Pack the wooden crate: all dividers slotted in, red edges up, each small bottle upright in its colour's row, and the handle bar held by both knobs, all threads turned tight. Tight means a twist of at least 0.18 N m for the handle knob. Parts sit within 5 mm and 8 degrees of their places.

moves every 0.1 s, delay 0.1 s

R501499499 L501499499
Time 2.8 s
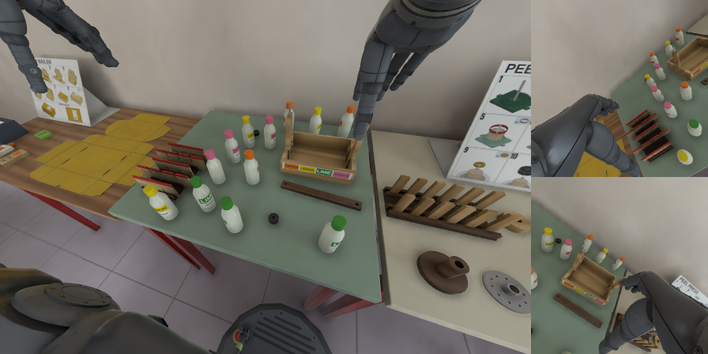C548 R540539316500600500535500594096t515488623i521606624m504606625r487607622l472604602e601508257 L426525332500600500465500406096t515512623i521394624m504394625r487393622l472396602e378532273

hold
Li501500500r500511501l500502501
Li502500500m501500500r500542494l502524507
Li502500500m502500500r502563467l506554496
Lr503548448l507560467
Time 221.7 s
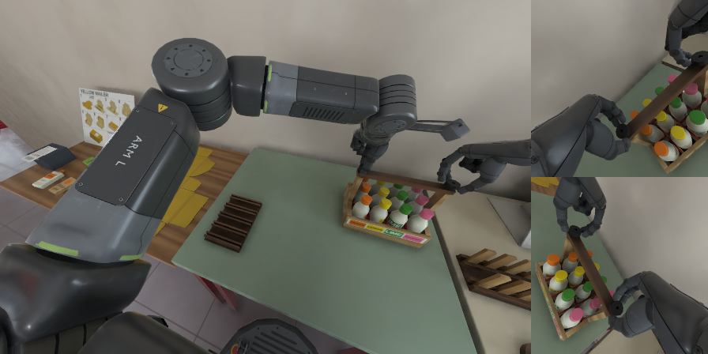C544 R618582327500600500462500593023t515528625i524566626m506566626r490540566l478539560e636550231 L571582344500600500466500406024t514472625i524434626m507433626r491460566l479461559e484523318

Rt500503499i499497499m500499499 Lt501499499i500501500m500503500
R498498499500497500500t500507498i499496498m500497499r500500498l501500498 Lt502492498i499501499m500503499r500500499
Rt500506498i499497498m500498499r500500497 Lt502490498i499501499r500500497l501500497
R498499499r500500497l501500497 Li499503499m499503498
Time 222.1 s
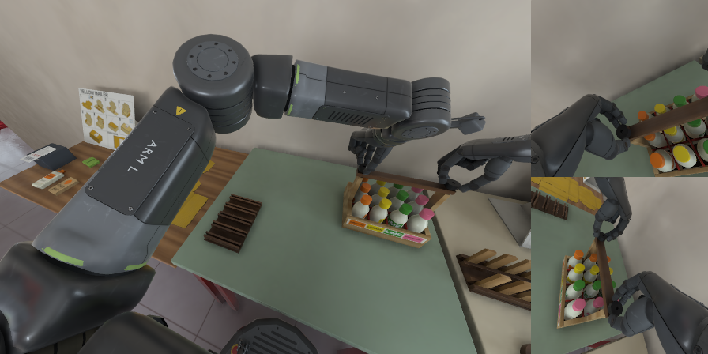C544 R618582327500600500444500583022t515528625i524564626m506566625r490540565l479539559e636551233 L571582343501600501486501401022t514472625i524435625m507434626r491460566l479461559e487523317

Rr500500497 Lt501492498r500500497
Rr500501498l500500498 L498499499499499500500r500500497l500500498
Rl500501498 L498500500
hold
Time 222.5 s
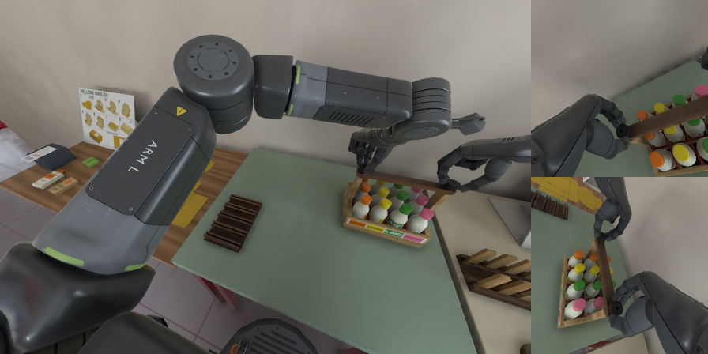C544 R618582327500600500444500583022t515528624i524565625m506566625r490540562l479539556e636551233 L571582343500600500486500401021t514471625i524435625m506434625r491460562l479461556e487524317

Lr499499498l500499499
hold
hold
R499498499500519500500 L498499499500519500500e484515515
R499499499500538500500 L498499499500539500500
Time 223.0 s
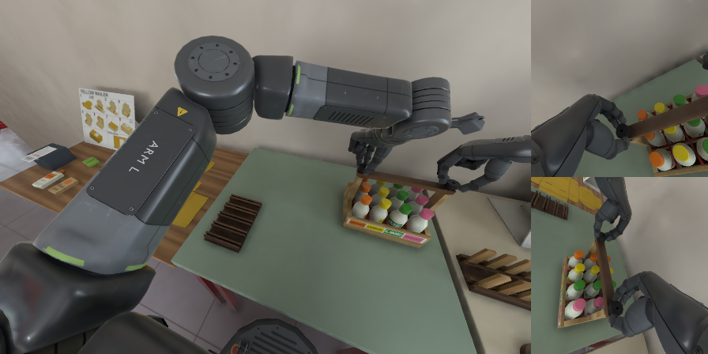C544 R618582327500600500445500584022t515528624i524565625m506566625r490541561l479540555e636551233 L571582343500600500485500401021t514471625i524435625m506434625r490459560l479460554e487524317

R498498499500548499500 L498499500500549499500
R498498500500548499500r500500499 L499499500500549499500t499493498r500499499l500499499
R499498500501549500500t502506499m500497499 L499499499500549499500
R499498500501548500500m500496499r499501498l500500499 L499499499500548499500e482524512
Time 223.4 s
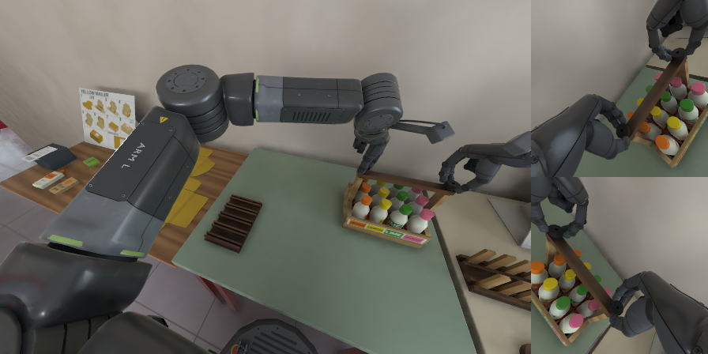C543 R618583327500600500517500598021t514529624i524564625m506566625r490541561l479540555e637548229 L571583344499600499421499439022t515471624i523435625m506434625r490458559l478459554e472535327

R499498499500547500500 L499499500500547499500
R499498499500547500500 L499499500500546499500
R499498500500547500500 L499499500500547500500e512525501
R499498500500546500500 L499499499500547500500
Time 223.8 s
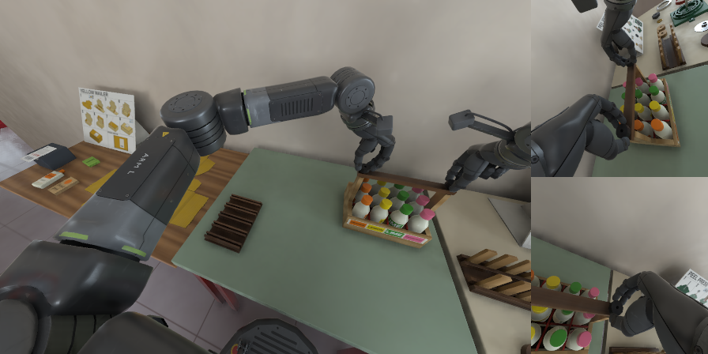C544 R618582326500600500575500567021t515529624i524565625m506566625r490542559l478540554e634545238 L571582343499600500400499500022t514472624i523435625m506435625r490458559l478459553e472545329

R499498499500547500500e482489537 L499499499500547500500e533513491
R499499499500546499500t501505499m500497499e479484536 L499499499500546499500t499493498m501503499
R499498499500520499500t501502500i500499500m500499500 L499499499500521499500t499497500i500501500m500501500
R499498499500484500500t500500499i500501500m500501500e505495488 L499499499500485500500t500501500i500499500m499500500e486495505
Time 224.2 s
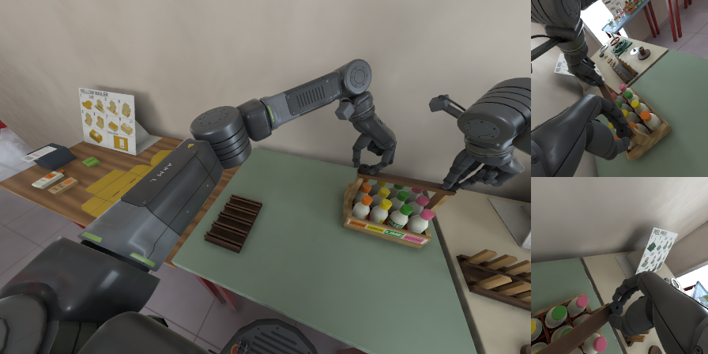C544 R618583326500600500598500519022t514528625i524565625m506566625r490542559l478540554e627540250 L571583343500600499414501551022t514473625i523436625m506435625r490458559l478459553e484549326

R499498498500461500500t500499500m500501500 L499499499501461501500m499498500
R498498498500454500500t499499500i500502500m500502500 L498498498501454500500t500501500i500498500m500497500e467479508
R498499499500452500500t499498500i500502500m500503500 L499498498500453500500t500502500i500497500m500497500
R499499500500453500500t500497500i500504500m500504500e512509468 L499499499500454499500t501503500i500496500m500496500
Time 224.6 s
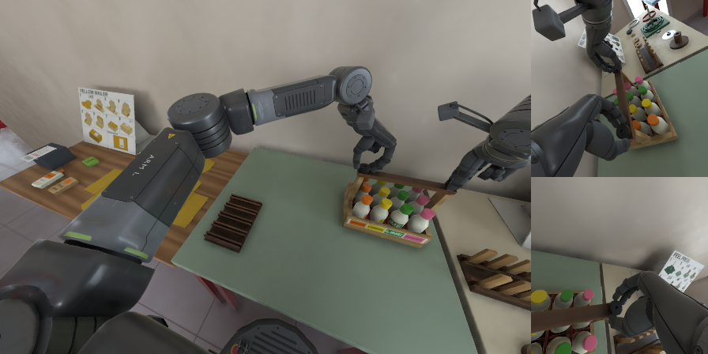C544 R618582326500600499571500571026t515526625i524567625m506568625r490542559l478540554e634542237 L571582343499600500400499494027t514474625i524433625m505432625r490458559l478459553e471540329

R499499500501454500500i500503500m500502500 L499499499500455499500m500498500r500500501l500501501
R498498500501454500500t500498500m500501500r500500502l500500502 L498498499500455499500m501499500r500501504l500500502
R498499499501453500500l500499504 L498499499499453500500r500501505l500500502e518469484
R499498500501452501500t500502500i499498500m500499500r500499506l501499505 L499499500500452500500t501497500i500501500m501501500r500501506l501502505
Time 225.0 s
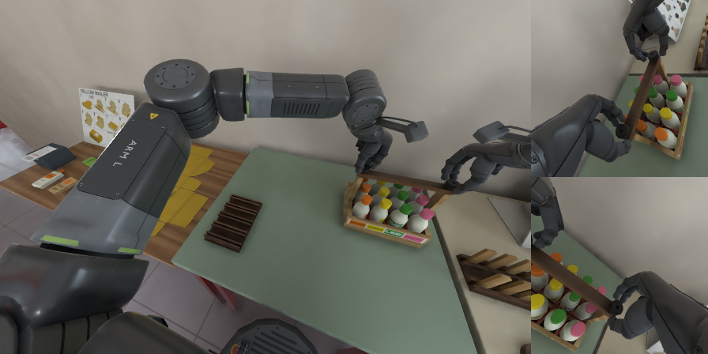C544 R618582326501600499513501599031t514524624i524570625m506570625r490542561l478540556e637546228 L571582343500600499424500435032t515477625i524430625m506430625r490459562l478459555e473527325

R500499500501452501500t501506500i499494500m500495500 L499499500500452500500t500494500i500505500m500505500e534477478
R499498500501451501500 L499499500500451500500t500494500
R498498500501465500500t500505500i500494500m500495500e498511514 L499498499500465500500t500494500i500505500m500505500l500500501e528508492
R498499500501501500500t500501499i500498499m500499499 L499498498500501500500t501500500i500505500m500505500e500522511
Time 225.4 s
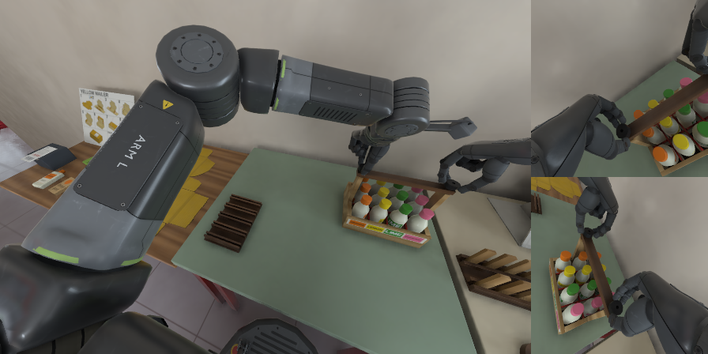C544 R618582327500600500456500590023t516528625i524566626m506567626r490541565l479539559e636549230 L571583344500600500473500404023t514473625i524434625m506434625r490460566l479461559e482521318

R498499500500533500500t499506498i499497499m500498499r500500499l500500499 L498499500500532500500t501497499i500501500m500501500
R498498499500546500500t500507498r500500497l500500497 L497499499500546500500t502492498i500501499m500503498r500500498l500499498
R498498499500548500500t501506499 L498499498500548500500t500491498m500501499r500500497l501500497
R499498500500548500500m500497499r500500497l501500497 L499499499499548500500t499492498i499504499m500503499r500500497l501500497
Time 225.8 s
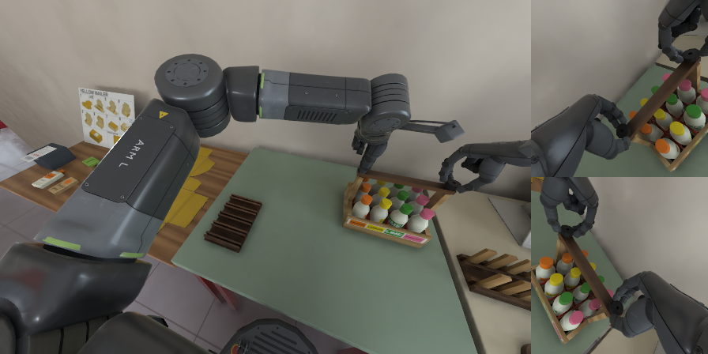C544 R618582326500600500505500600022t514529624i523565626m506566625r490541563l478539557e637549228 L571582343500600500429500429021t516471625i524434625m506434625r490460565l479461558e474531326

R499498500500548499500i500497499r500500497 L500499499499548500500m500504499r500500497l501499498e485525513
R499498500500547499500t502505499l500501498 L499499499500547499500r500500497l500499498
R499498499500547499500r500501498l500501498e489487529 L499498499500547499500
R499498499500547500500e486484533 L499498500500547499500r500499498l500499498
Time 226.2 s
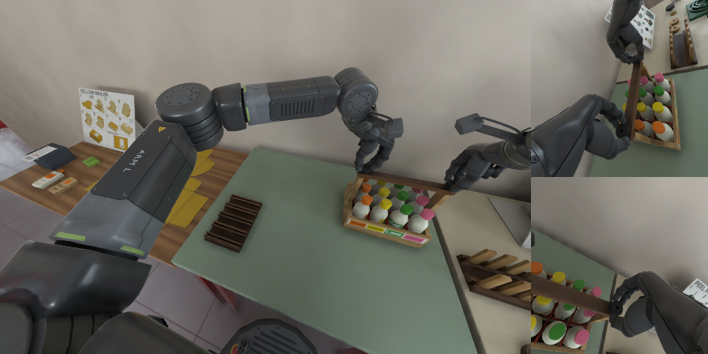C544 R618583326500600500566500575022t514529624i524565625m506566625r490541560l478540554e634545236 L571583343499600500401499489021t515471625i524435626m506435625r490460561l479460555e471543329

R499498499500547500500 L499499499500547499500
R499498499500546500500e481488537 L499499499500546500500
R498498499500541499500t501504499m500499499 L499499499500541500500t499494499i500502499m500502499r500499499
R499498499500510499500t500501500i500499500m500499500e494492508 L499498499501510500500t500498500i500501500m500501500r499500500
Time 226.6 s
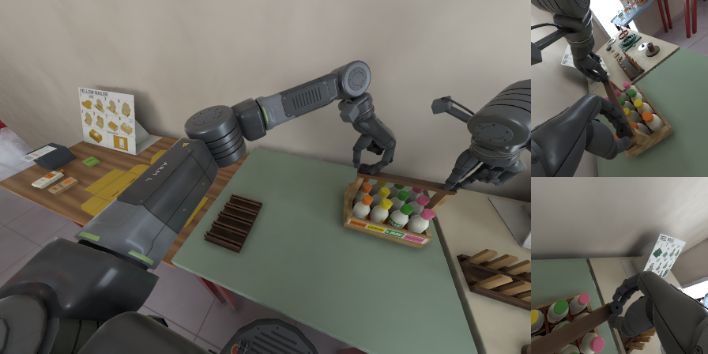C544 R618582326500600500596500526022t515528624i524565625m506565625r490541559l478540554e629540246 L571583343500600499410500544021t515472625i524436625m506436625r490459560l479459554e480549328

R499498499499476500500t500499500i500501500m500501500 L499498498501476500500t500501500i500499500m500499500r500500501e476490508
R498498498500457500500t500499500i500502500m500502500 L498498498501458500500i500498500m500498500
R498499499500452500500t499499500i500503500m500503500 L498499498500453500500t500501500i500498500m500497500e468477506
R499499499500452500500t500498500i500502500m500503500 L499499499500453500500t501501500i500497500m500497500
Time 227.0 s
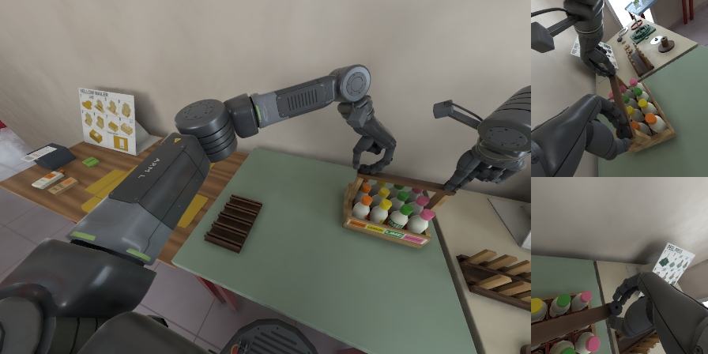C544 R618583326500600500579500562026t515527624i524568625m506568625r490541559l478540554e633541239 L571583343499600500400499506025t515474625i524434625m506433625r490459561l479459554e473544329

R499499500500453500500t500497500i500502500 L499499500500455500500t500504500i500496500m500496500r500501501l500501501
R498499500501454500500i500502500m500502500r500500502l500500502 L498499500500455499500t500503500r500500502e500466491
R498499500501453500500r500500503l500499504 L498499500500454499500r500501503l500501502
R499498499501452501500r500500503e505509486 L498499499500453500500t500500499r500500502
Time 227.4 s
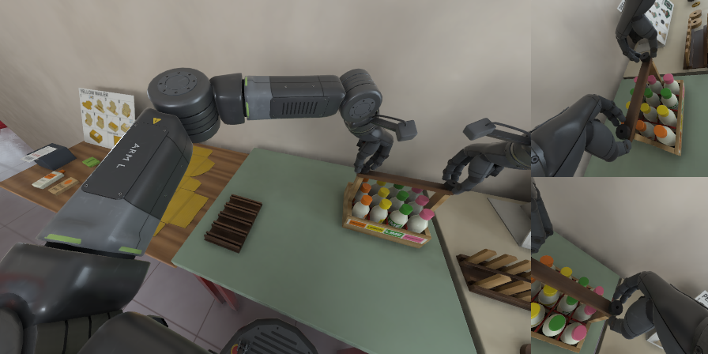C544 R618583326501600499525501597031t514524624i524570625m506570625r490541561l478540556e636546229 L571583343500600500417500445032t515477625i524430625m506430625r490459563l478460555e471530326

R499498499501451501500t501504500i500497500m500497500r500499505l501499504 L499499499500451500500t500494499i500503500m500503500r500500504l500501505
R499498500501452501500t501505500i500495500m500495500 L499498499500451500500t500493500i500505500m500505500e536480478
R499499501501451500500t500505500i500495500 L499499500500451500500t500495500i500505500m500505500e539493480
R498498501501475500500t500504500i500495500m500501500e499510511 L499499500500475500500t500496500i500505500m500505500e520512497
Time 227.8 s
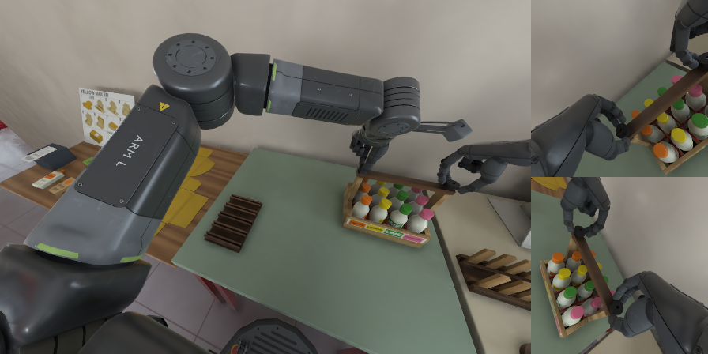C544 R618582327500600499458501591024t515528625i524566626m506567625r490540566l479539560e636549231 L571582344501600500471500404024t514473625i524434626m506434626r490460566l478461560e483522319

R498498500501512500500t500501500i499498500m500499500 L499499499500512500500t501500500i500501500m500506500e491521514
R498498499500539500500t500506498i499498499m500497499r500500498l500500498 L497499499500539500500t502496499i500501500m500502499r500500499l501500499
R497498499500548500500r500500497l500500497 L497499499500548500500t501492498i499502499m500502498r500500497l501500497
R498499499501549500500t501507498i500496499m500497499r500500497 L498499499500549500500
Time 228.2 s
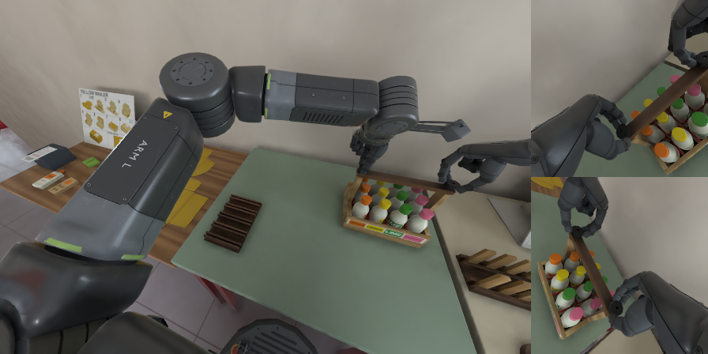C544 R618583326500600499494501600022t514529624i524565625m506566625r490540564l479539558e637549228 L571583344500600500438500422022t516472624i524435626m506435626r490459565l479461559e475531325

R499498500501548499500r500500497l501500497 L500499499499548500500t498495499i499504499r500500497l500500497
R499498500500547499500t503506499m500496499r500500497 L500498499499547500500r500500497
R499498500500547500500i499497499l500501498e492488525 L499498499500546499500r500500497l500499498e498527507
R499498499500546500500 L499499499500546499500i500503499
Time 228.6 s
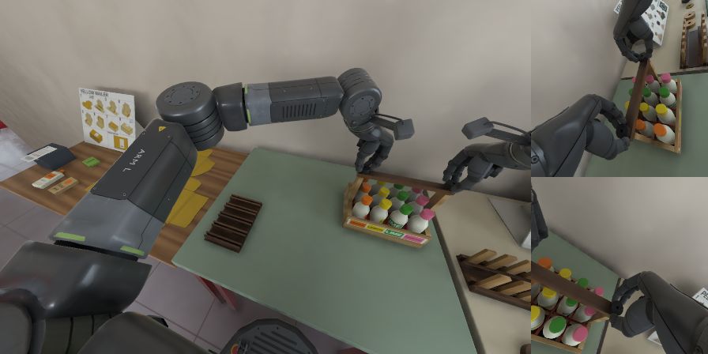C544 R618583326500600500557500582021t514529624i524564625m507566625r490540561l479539555e635545234 L571583343499600499403499477022t515472625i523435625m506435625r490460561l479461555e470541329

R499498499500547499500r500501499l500501499e485484534 L498499499500547499500r499499498l500499498e518520499
R499498499499547499500 L499499499500547499500
R499498499499547500500e480488538 L499498499501547500500
R499499499500533500500t501504500i499498500m500498500e484490527 L499499499500533500500t499496499i500502500m500501500
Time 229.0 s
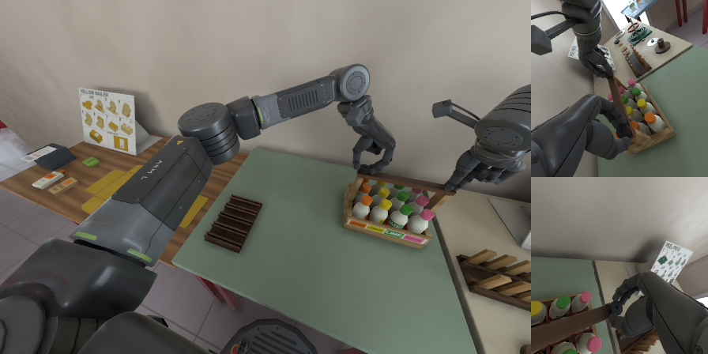C544 R618583326499600500596501530021t514529624i524565625m507566625r490541560l479540554e629540247 L571583343499600500409500541022t516472625i524435625m506435625r490459559l478460554e481549327

R499498499500500499500t501501500i500499500m500499500 L499498498500500500500t499499500i500501500m500501500e501497500
R499498498500469499500t501500500i500501500m500501500 L498499499501469500500t498500500i500499500m500499500r500500501l500500501e468489510
R498498498500456500500t501499500i500502500m500502500 L497499499501456500500t498500500i500497500m500498500
R498498499500454500500t500498500i500502500m500503500 L498499499500454500500t500502500i500497500m500497500
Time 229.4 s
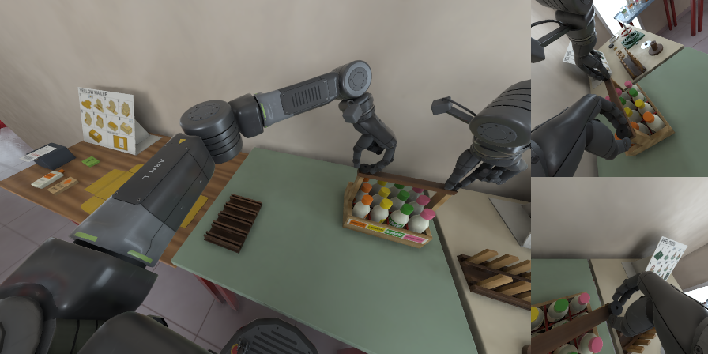C544 R618582326500600500589500545024t515527625i524566626m507566625r490541560l479540554e629539245 L571582343499600500403499526024t515474625i524435625m506434625r490459560l478460554e478547328

R499500500500454500500t500497500i500502500m500503500e508509481 L499500499500455500500t500503500i500497500m500497500e482471498
R499500500500454500500i500503500m500503500 L499499500500455499500t500503500i500497500m500497500
R499499500501454501500r500500501l500500501 L499498499500455499500r500500502l501500502
R499499499501454501500t500499500r500499503l500499502 L498499499500454500500e513467485
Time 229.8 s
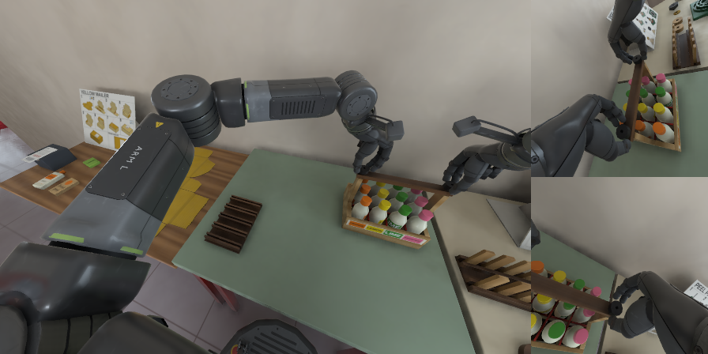C543 R618584327501600499544501590030t515525625i524570626m507570626r490541560l479540554e635544233 L571584344500600499407500463031t514476625i524431625m506431625r490459561l478460555e470536328

R499498500501453500500r500498503l500499504e505510488 L499498499500453500500i500499500r500500502l500500502
R499499499501452500500r500499503 L499499500500452500500r500500502l500500502
R499497500501452501500l501499502 L499498500500452500500r500500502
R498498500500453501500r500500502l500500502e497516519 L499499500500453500500r500500502e539503485
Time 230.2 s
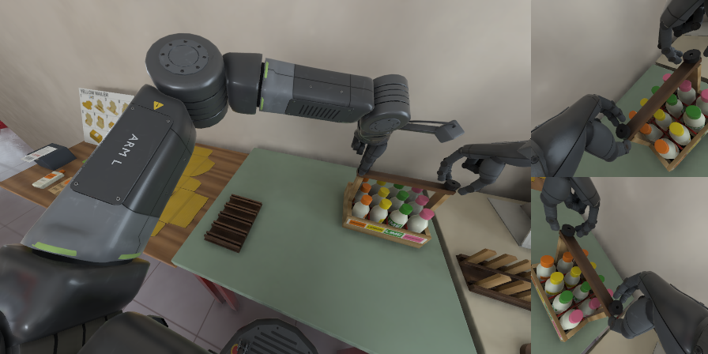C544 R618583326500600500471501596031t515524625i524571626m507571626r490539564l479539558e637548229 L571583344500600499457500409032t514477625i524430625m506430625r490459564l478460558e481522320

R498498501501466500500l500500501 L499498499500466500500l500500501
R498500500501485500500r500501501l500500501 L498499498500485500500r500501501e513507497
Rr500501501 Lr500501501l501501501
L497499498
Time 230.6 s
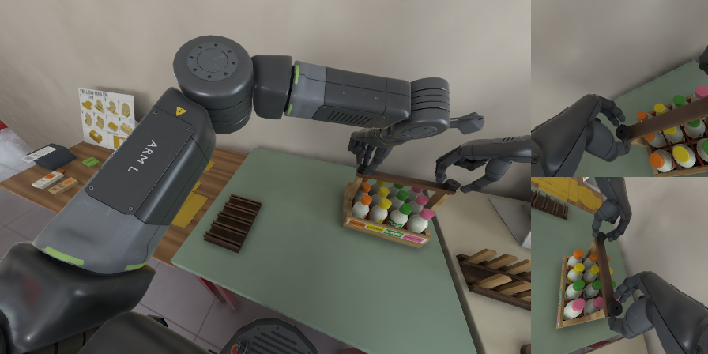C544 R617582326500600501444499583031t515524625i524571626m507571626r491540565l479539560e636552233 L571583343501600500487500401032t514477625i524430625m506430625r490460566l478460559e487524317

R498498499500500500500
hold
L500500500
hold
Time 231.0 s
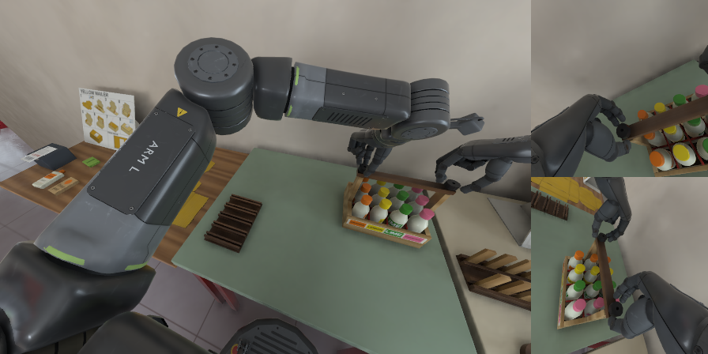C544 R618582327500600501444499583031t515524625i524571626m507571626r491540566l479539560e636552233 L571583343501600500486500401032t514477625i524430625m506430625r490460566l479461559e487524318

hold
hold
Rt500506500i500494500m500495500 Lt501493499i500505500m500504500
Rm500494500 L499499499m500505500
Rt500506500i499493500m500494500 Lt500494500i500505500m500505500
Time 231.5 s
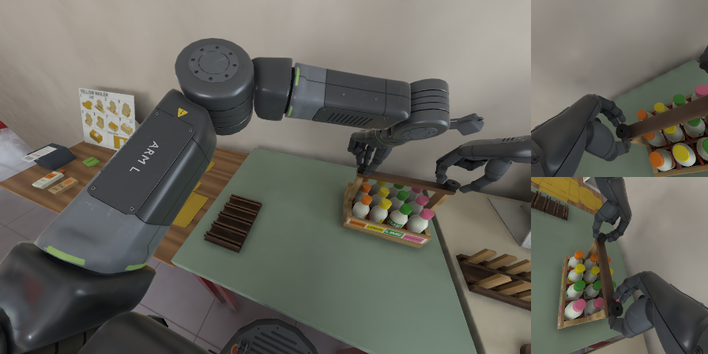C544 R618582327500600500444499583024t515527625i524566626m507567626r491540566l479539560e636552233 L571583343501600500486500401024t515473624i524433625m506433625r490460566l479461559e487524318

Rt500500499i499493500m500494500 Lt500501500i500505500m500505500
Rt500504499i500497499m500498499 Lt500498499i500501499m500501499
Rt501514497i499494498m499495498r499500499l500500499 Lt501489497i499504499m500504498r500500499l500500499
Rt502523493i499492497m499492496r500500497l501500497 Lt502479494i498508498m500508497r500500497l500500497
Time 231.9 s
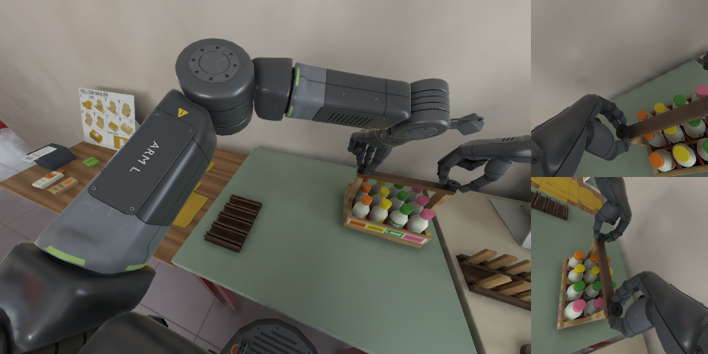C544 R617582327500600500444499583022t515526625i524563626m507565626r490540566l479539560e636552233 L571583344501600500486500401023t515473624i524435625m506435625r490460566l479461559e487524317

Rt503526491i498489496m499489495r500500497 Lt503477492i498510497m500510496l501500497
R499499500500507500500r500500497l501501497 L499499500500506500500i498511497r500500497e495506505
R499499500500524500500t502524492i498488496m500488495r500500497l501500497 L499499500500523500500i499512496m499512495r500500497l501499498e480513515
R499499500500539499500r500500497l500500498 L499499500500539500500t503479493l500500498
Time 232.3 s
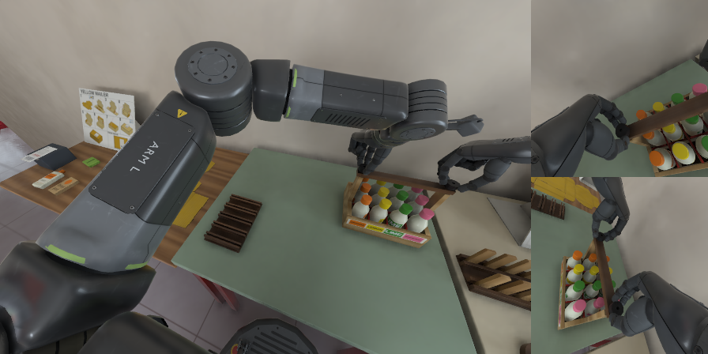C544 R617583327500600500450500586019t515529624i524562625m506565625r490540562l479540556e636552233 L571583344500600500480500402020t515470624i523436625m506435625r490460562l479461556e487525318

R499498500500546499500r500500497l500500498 L499498500500546500500m500511496r500500497l500500498
R500498500500540500500t506522493i498490497r500501497l500500498 L499498499500540499500t499478493m500509497l500500498
R500498500501523501500t508517495i498494498m499490496l500501498 L500498499500523499500t497478493r500499497l500499498
Rt509520494i498493498m499489496r500501498l500501498
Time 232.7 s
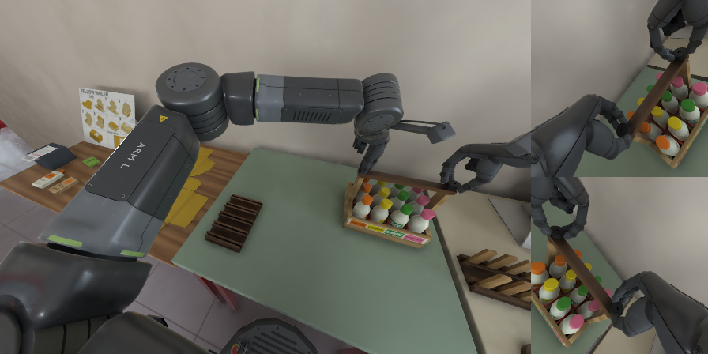C544 R618582326500600500505500600018t510529624i525561625m507565625r491541558l479540553e638549227 L571583343500600500429500429018t520470624i524436625m505437625r490460559l479460553e474533326

Rt510523493i497492497m499488495 Lt495478492l500499498
Rt511525492i497491497m499487495r499501499l500501499 Lt494478492r500499499
R500498499500507500500i497490497 L499499499500507500500
R500498499499522500500r499501499l500501499 L499499499500524500500
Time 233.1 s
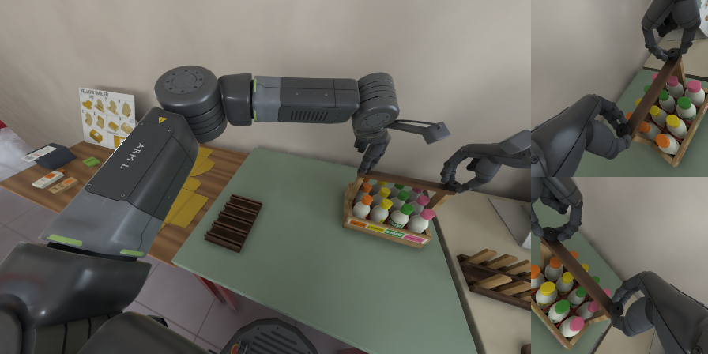C544 R618582326500600501509499600019t511530624i524562625m506565625r490542557l478541551e637549228 L571583344500600500426500432018t519470624i524436625m505437625r490459557l478459551e473533327

R500498500499532500500i498489496r500502499 L499499499500535500500t494479492m501508496r499499499l500499500
R500498500500524499500 L499499499500526499500e493512506
Rt511524492
L500498498
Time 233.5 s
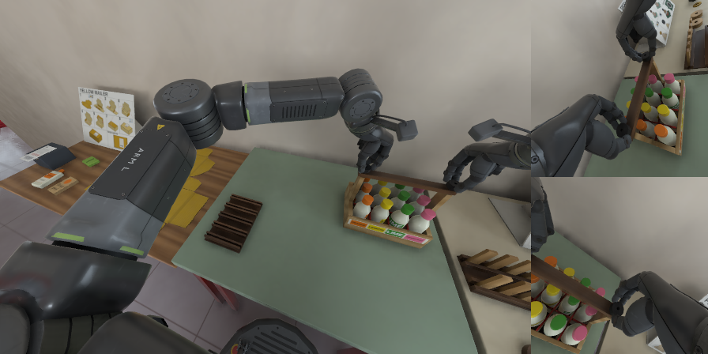C544 R618582326501600500538499592018t510530624i525561625m506565626r490543556l478542551e637547230 L571582343500600500408500460018t519470624i525435625m505437625r490458556l478458551e470537328

Rt513525491 Lt492479492m501508497r500499499
L500498498500504500500
L500498498500516500500
L500498498500525500500
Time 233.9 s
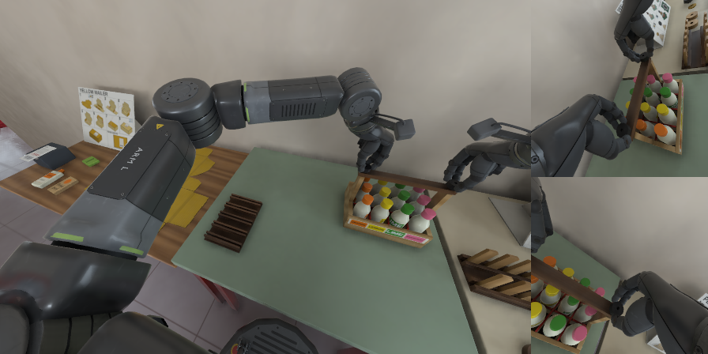C544 R618582326501600500538499592018t511530624i525561625m506565626r490543556l478542551e637547230 L571582343500600500407500463019t518470624i525435625m505437625r490457556l478458551e470538328

Rt514525491m499486494 L500499498499520500500
Lt491478492
hold
hold
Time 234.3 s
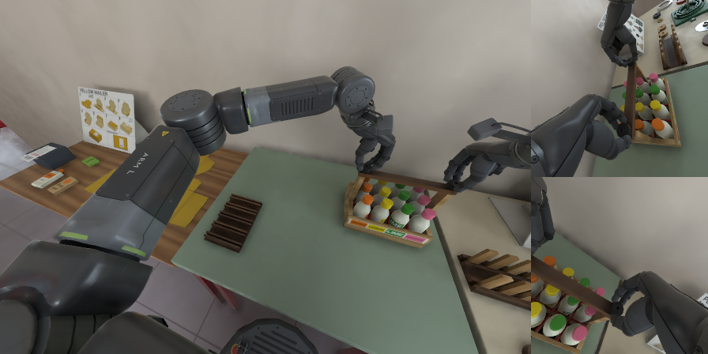C544 R618582326501600500538500592018t512530624i525561625m506565625r490543556l478542551e637547230 L571582344500600500401500483019t518471624i525435625m505438625r490457556l478458551e471542329

Rt510518495i498492498m500491497 L500498497500501500500t495485496i498509498m501505498
Rt503505499i499498499m500497499 Lt498495499i499502500m500501500
Rt500499500i500501500m500501500 Lt500501500i500499500m500499500
R500495499t500499500i500501500m500501500 L499496498i501499500m500498500
R500485498t500499500i500501500m500502500 L498485499t499501500i501498500m500498500
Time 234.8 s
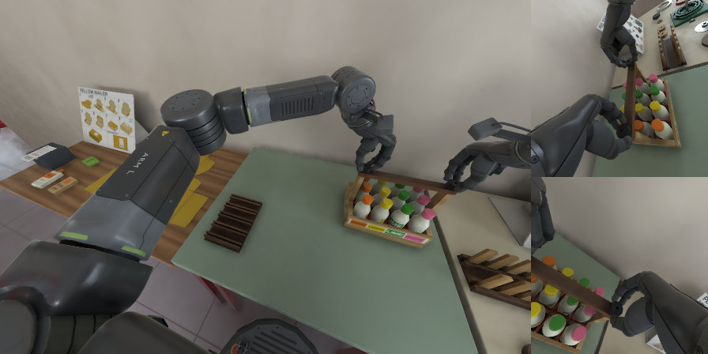C544 R618581326501600500539499592023t512527625i525564626m506566626r490543556l478542551e636547230 L571582343500600499401500484023t519473625i524434626m505436625r490457556l478458551e470542329

R501473497500498500500t500498500i500501500m500503500 L494473500500498500500t500501500i500497500
R509467491500492500500t501494500i499506500m500506500r500499502l500499501e500489491 L483466500500492500500t499506500i500494500m500494500r500501502l500501501
R519467484500486500500t502491500i499510500m500508500r500498504l500499504 L471468501500485500500t498508500i499493500m501491500r500501504l501502503
R525471479500482500500t502494500m500505500r500497505l501498506 L464471502500482500500t497506500l501502506
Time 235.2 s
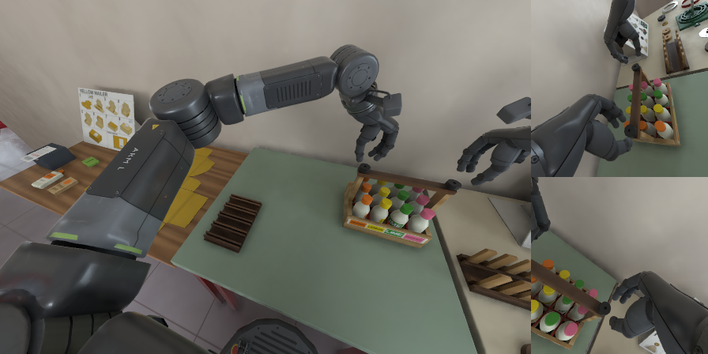C544 R621572324501600500532500595031t513524625i525568626m506571626r490542557l478541551e636545229 L567572344500600500403500477031t518476625i525429626m505431625r490458557l478459552e468538329

R525476479500481500500r500499506 L465477501500482500500r500501506l500500504e470477496
R522481483500484500500l500500502 L471482501500484500500r500500504l500500502e475480495
R515486488500489500500t501500500r500501503l500500502 L479487501500489501500r500499503l500500502
R508492493500494500500r500500502 L488493501500494501500r500500502
